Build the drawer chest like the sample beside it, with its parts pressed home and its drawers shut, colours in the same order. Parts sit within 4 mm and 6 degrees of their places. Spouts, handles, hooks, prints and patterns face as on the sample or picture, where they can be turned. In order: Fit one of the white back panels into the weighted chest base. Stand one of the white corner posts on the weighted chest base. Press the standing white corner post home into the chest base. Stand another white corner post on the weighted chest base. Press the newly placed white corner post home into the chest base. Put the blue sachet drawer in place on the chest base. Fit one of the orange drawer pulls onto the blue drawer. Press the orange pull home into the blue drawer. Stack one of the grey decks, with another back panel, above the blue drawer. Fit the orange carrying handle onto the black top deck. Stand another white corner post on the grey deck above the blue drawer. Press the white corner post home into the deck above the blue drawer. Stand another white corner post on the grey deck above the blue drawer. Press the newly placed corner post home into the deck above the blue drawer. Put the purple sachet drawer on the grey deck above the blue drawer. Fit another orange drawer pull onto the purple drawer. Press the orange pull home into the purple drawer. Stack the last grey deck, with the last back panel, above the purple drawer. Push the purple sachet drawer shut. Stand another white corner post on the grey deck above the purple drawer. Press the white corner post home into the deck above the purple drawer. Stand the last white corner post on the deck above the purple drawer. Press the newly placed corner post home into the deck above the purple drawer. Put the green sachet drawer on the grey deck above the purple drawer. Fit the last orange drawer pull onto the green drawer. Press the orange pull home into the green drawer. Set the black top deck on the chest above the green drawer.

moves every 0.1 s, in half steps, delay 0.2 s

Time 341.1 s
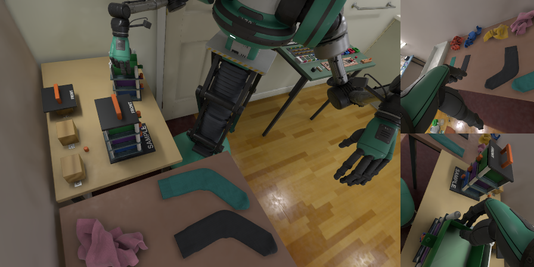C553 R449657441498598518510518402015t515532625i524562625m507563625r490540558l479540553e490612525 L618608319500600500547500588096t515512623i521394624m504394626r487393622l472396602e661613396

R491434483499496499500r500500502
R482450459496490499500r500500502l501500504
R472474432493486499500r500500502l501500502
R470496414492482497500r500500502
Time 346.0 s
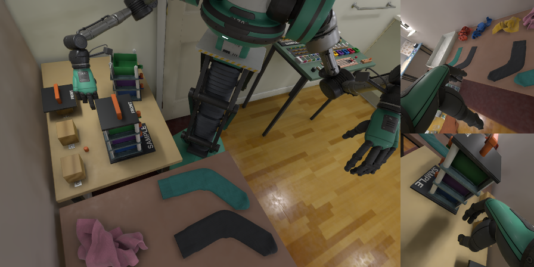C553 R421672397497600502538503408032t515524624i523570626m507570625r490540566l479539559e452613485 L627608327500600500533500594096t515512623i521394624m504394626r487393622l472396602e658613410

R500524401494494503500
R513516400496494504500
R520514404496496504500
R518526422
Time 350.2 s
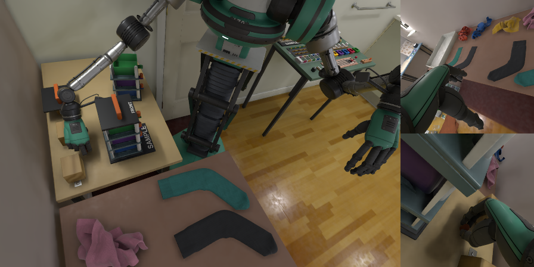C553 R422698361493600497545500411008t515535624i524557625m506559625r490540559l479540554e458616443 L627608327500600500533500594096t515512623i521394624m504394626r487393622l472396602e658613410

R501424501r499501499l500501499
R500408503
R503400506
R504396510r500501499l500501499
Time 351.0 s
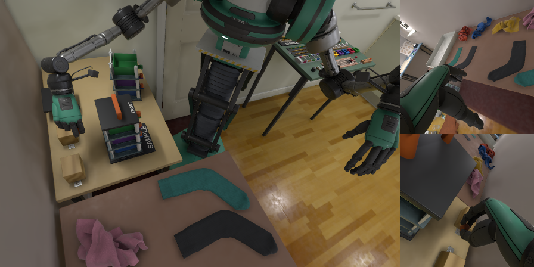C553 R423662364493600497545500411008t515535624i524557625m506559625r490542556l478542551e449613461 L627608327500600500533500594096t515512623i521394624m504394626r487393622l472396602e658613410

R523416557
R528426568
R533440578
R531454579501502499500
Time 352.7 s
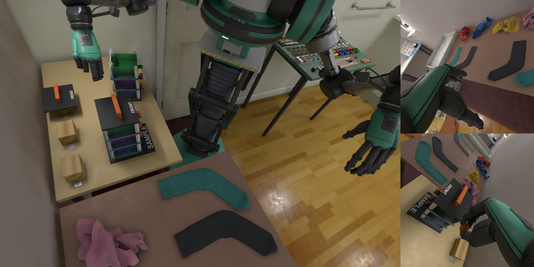C553 R435631396493600496542500409008t515535624i524557625m506559625r490542556l478542551e451608492 L627608327500600500534500594096t515512623i521394624m504394626r487393622l472396602e658613409

R504500484 B499501493
R504498484500496500500 B499501491
R506500483500496500500 B499501489
R506500477499494499500 B499501487
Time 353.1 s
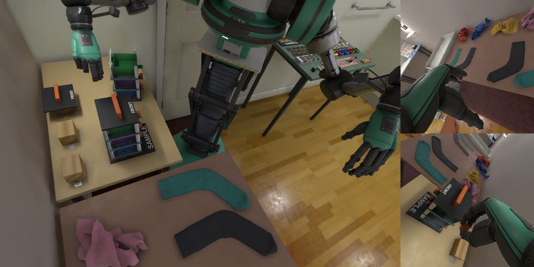C553 R435631395493600497542500409008t515535624i524557625m506559625r490542556l478542551e451608492 L624608325500600500536500593096t515512623i521394624m504394626r487393622l472396602e658613407

R507500476499494499500 B499502486
R507498473500494500500 B499503484
R508498469499494501500 B498502482
R510498467499494501500 B498502481
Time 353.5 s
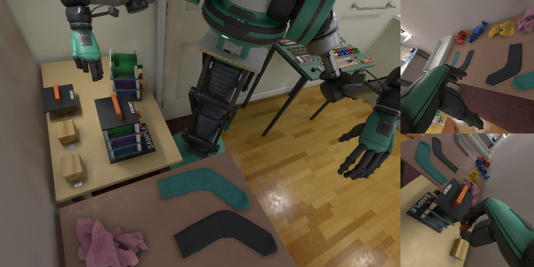C553 R435631396494600497542500409008t515535624i524557625m506559625r490542556l478542551e451606493 L620608323500600500540500592096t515512623i521394624m504394626r487393622l472396602e657613403

R510500467500492500500t501514495m500492496r500501499 B498503480
R508500466500492500500 B498503479
R510500462500492500500 B498503478
R510500462500492500500 B498503478
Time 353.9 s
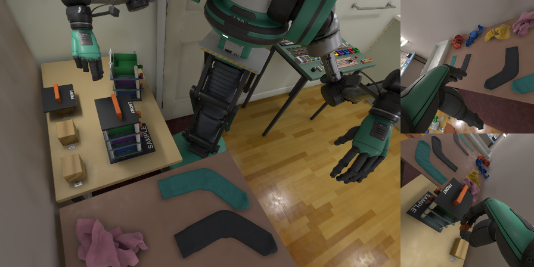C553 R435631396493600497542500409008t515535624i524557625m507559625r490543556l478542551e451605494 L613608320500600500545500589096t515512623i521394624m504394626r487393622l472396602e655613398

R511500460499492499500 B498503477
R513500459499492499500 B498503476
R511500460499490501500 B498503475
R511498460499490501500 B498503475
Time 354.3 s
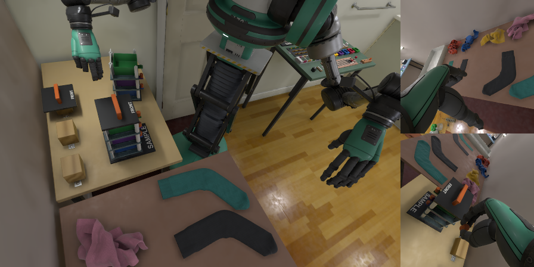C553 R435631396494600497541499409008t515535624i524557625m507559625r490543556l478542551e453605493 L606608316500600500551500586096t515512623i521394624m504394626r487393622l472396602e653613392

R511500458500490500500 B498503476
R511500458500492500500 B498503476
R513500459500492500500 B498503476
R511498460499492499500 B498503476
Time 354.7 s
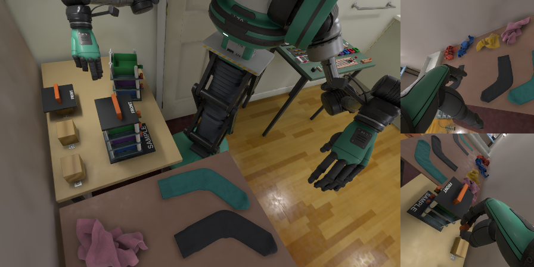C553 R435631396493600497541500409008t515535624i524557625m507559625r490543556l478542551e457606492 L597608314500600500557500582096t515512623i521394624m504394626r487393622l472396602e650613385

R510498462497492500500 B497503477
R508500463499492501500 B497503478
R510500465500492500500 B498503479
R511500466500492500500 B499503479
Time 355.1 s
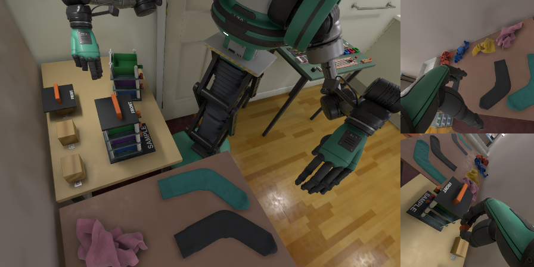C553 R434631397493600496541499409008t515535624i524557625m507559625r490543556l478542551e460607491 L589608312500600500563500578096t515512623i521394624m504394626r487393622l472396602e646613379

R508500466500492500500 B499502480
R507500467500492500500 B498502482
R506498472500494500500 B498502484
R507500476500496500500 B498502485
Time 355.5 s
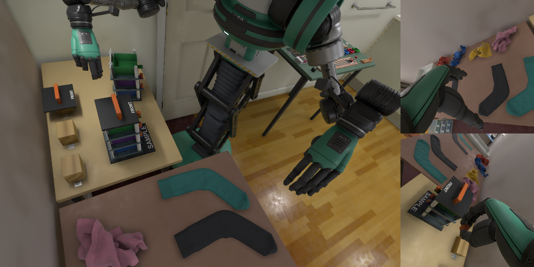C553 R434631397493600496541499409008t515535624i524557625m507559625r490543556l478542551e463607489 L582608310500600500567500574096t515512623i521394624m504394626r487393622l472396602e643613375

R507498479499496501500 B499502486
R506500480499494501500 B499502488
R504500482 B499502489
R504500484500496500500 B499501491
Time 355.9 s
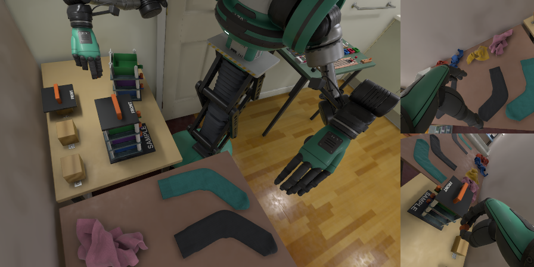C553 R434631398493600496541499409008t515535624i524557625m507559625r490543556l478542551e465606489 L577608310500600500570500571096t515512623i521394624m504394626r487393622l472396602e641613371

R501498490 B500501493
R503500494 B500500496
R501500496 B500500498
hold
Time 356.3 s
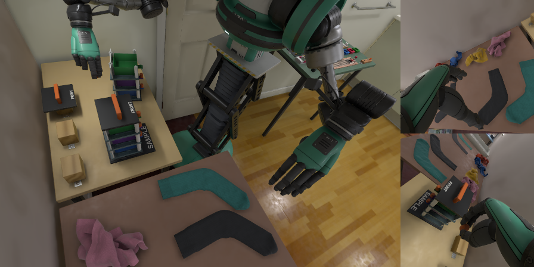C553 R434631398493600496540499409008t515535624i524557625m507559625r490543556l478542551e466606488 L574608309500600500572500570096t515512623i521394624m504394626r487393622l472396602e639613370

hold
hold
Re507510490
Re518524476
R500500500e528532466
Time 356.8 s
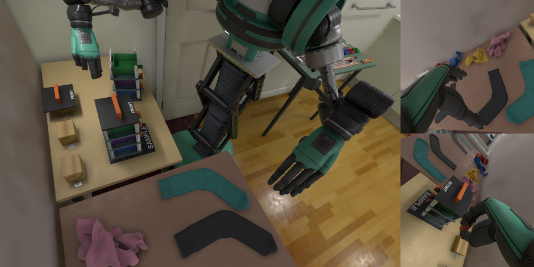C553 R434631397493600496540499408008t515535624i524557625m507559625r490543556l478542551e467607487 L574608309500600500572500569096t515512623i521394624m504394626r487393622l472396602e639613370

Re530530462
Re528526463
hold
hold
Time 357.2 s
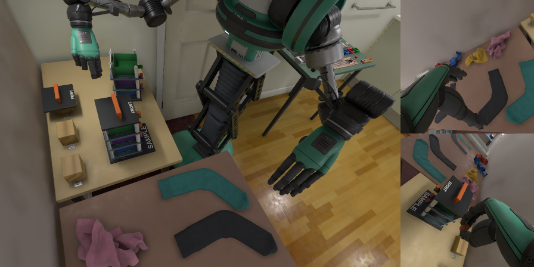C553 R434631397493600496540499409008t515535624i524557625m507559625r490543556l478542551e473613480 L574608309500600500572500570096t515512623i521394624m504394626r487393622l472396602e639613369

hold
R507502518
R517506540
R528510559501500499500t502515495m499492496
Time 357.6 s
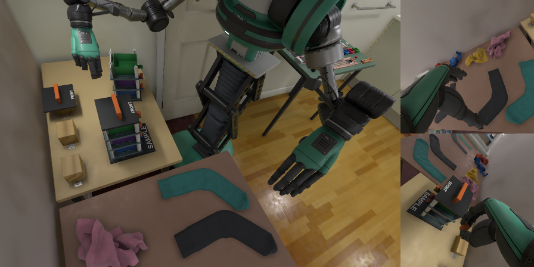C553 R434631398493600496540499409008t515535624i524557625m507559625r490543556l478542551e474614480 L574608309500600500572500570096t515512623i521394624m504394626r487393622l472396602e639613369

R535512575e530530561
R540514588
R543516593501500499500
R545518596503500497500
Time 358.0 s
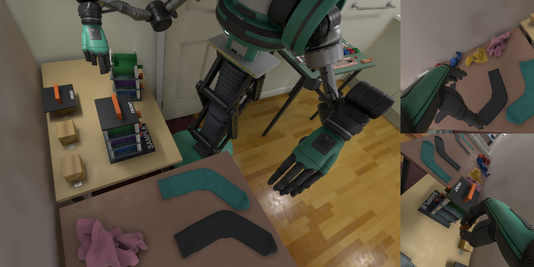C553 R440633411493600496540499408008t515535624i524557625m506559624r490543556l478542551e480621494 L574608309500600500572500569096t515512623i521394624m504394626r487393622l472396602e639613370

R545518596
R544520595501500496500e559516576
R544524595e567512569
R544530592503500497500e572508566
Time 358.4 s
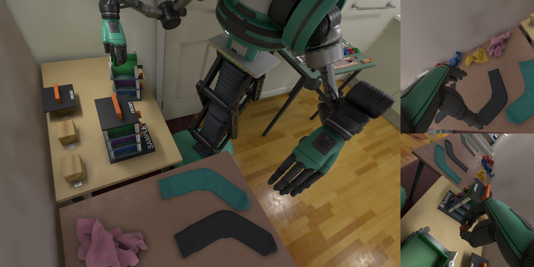C553 R450637432494600497539500408008t515535624i524557625m506559624r490543556l478542551e491625512 L574608309500600500572500569096t515512623i521394624m504394626r487393622l472396602e639613370

R540534588e575502561
R531544571
R523552551
R513554527
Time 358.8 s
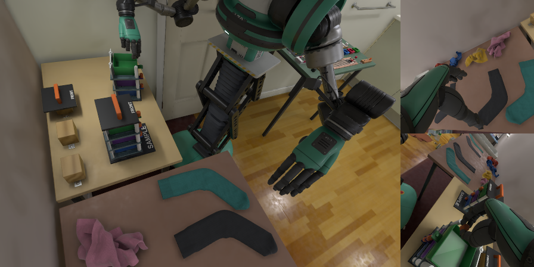C553 R459643451495600497539500408008t515535624i524557625m506559624r490543556l478542551e507626525 L574608309500600500572500569096t515512623i521394624m504394626r487393622l472396602e639613370

R504546510
R500526500501500499500
hold
R500500500
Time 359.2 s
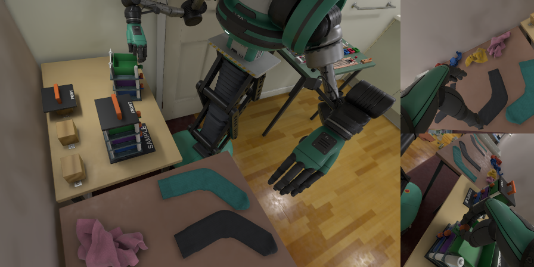C553 R461654456496600498539500408008t515535624i524557625m506559624r490543556l478542551e513626527 L574608309500600500572500570096t515512623i521394624m504394626r487393622l472396602e639613370

hold
R500500500499500499500
R501502501492498500500
R503504503486498500500
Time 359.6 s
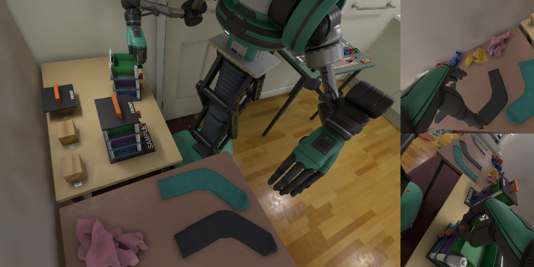C553 R461654456496600498539500408008t515535624i524557625m506559624r490543556l478542551e513626527 L574608309500600500572500569096t515512623i521394624m504394626r487393622l472396602e639613370

R503506503489500500500
R503508500
R500510500
R500510500
